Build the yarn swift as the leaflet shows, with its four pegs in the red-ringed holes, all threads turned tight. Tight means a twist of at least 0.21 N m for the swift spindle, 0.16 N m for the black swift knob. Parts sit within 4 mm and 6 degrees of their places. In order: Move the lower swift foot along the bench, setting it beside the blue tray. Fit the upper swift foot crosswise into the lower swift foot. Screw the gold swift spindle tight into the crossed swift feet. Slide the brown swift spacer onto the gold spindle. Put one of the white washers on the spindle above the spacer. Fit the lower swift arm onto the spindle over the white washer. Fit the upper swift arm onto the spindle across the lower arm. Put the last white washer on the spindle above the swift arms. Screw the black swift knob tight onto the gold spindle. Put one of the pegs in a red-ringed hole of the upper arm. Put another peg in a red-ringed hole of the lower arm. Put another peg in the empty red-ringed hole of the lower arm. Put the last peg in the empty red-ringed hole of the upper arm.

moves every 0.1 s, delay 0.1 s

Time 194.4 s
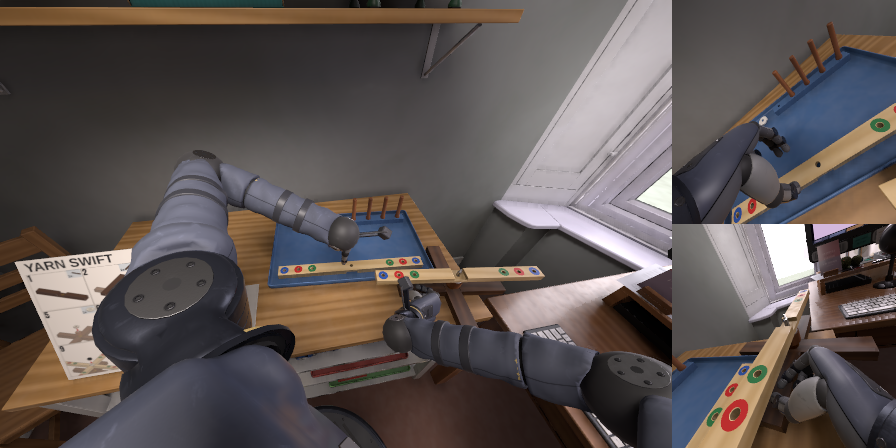C544 R560657338499560580600498502001t519534624i517556624m506544573r490541565l479539558e584583261 L505642359501600500508500400045t515483625i523424625m506423625r490459566l479460559e433567349 E546544

L500505502499499501500
hold
hold
hold
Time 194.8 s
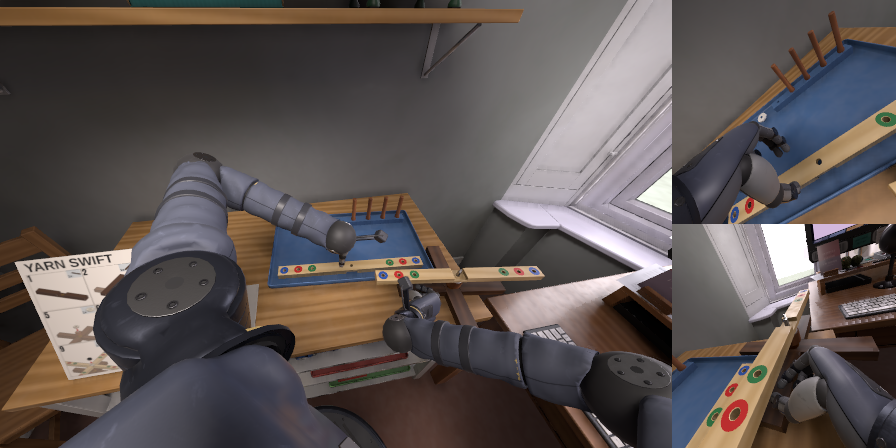C544 R560657338499560580600499502001t519534624i517556624m506544573r490541565l479539558e584583261 L504645360500600500509500400045t515483625i523424625m506423625r490459566l479460559e432568349 E546544

L501511502
L502522502e509505503
L502530501e512507504
L501530501
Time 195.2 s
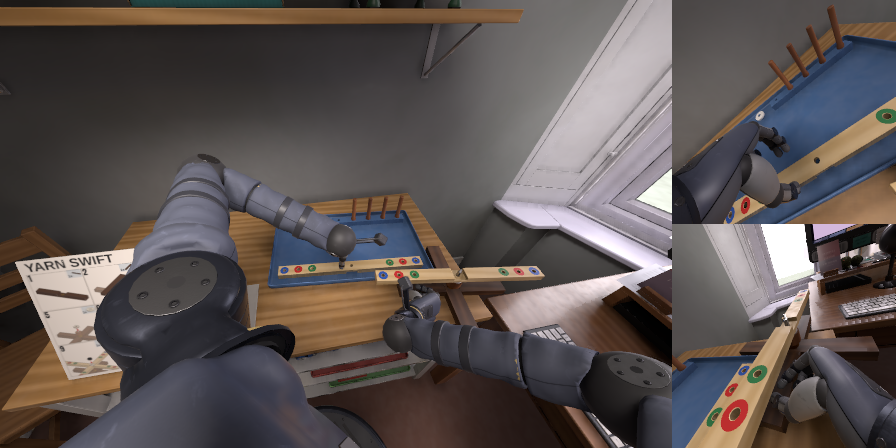C544 R560657338499560580600499502001t519534624i517556624m506544573r490541565l479539558e584583261 L504650360500600500509500400045t515483625i523424625m506423625r490459566l479460559e434569350 E546544

L500524501
L500516502
L501509502
L501504501
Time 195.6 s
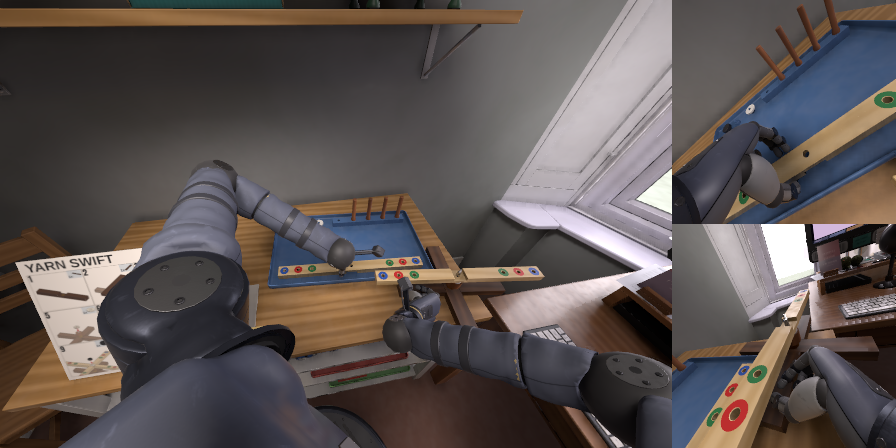C544 R560657338499560580600499502001t519534624i517556624m506544573r490541565l479539558e584583260 L504660360500600500509500400045t515483625i523424625m506423625r490459566l479460559e438573350 E546544

hold
hold
Lt500495500i500504500m500504500
Lt500487500i500511500m500512500
Li500511500m500512500
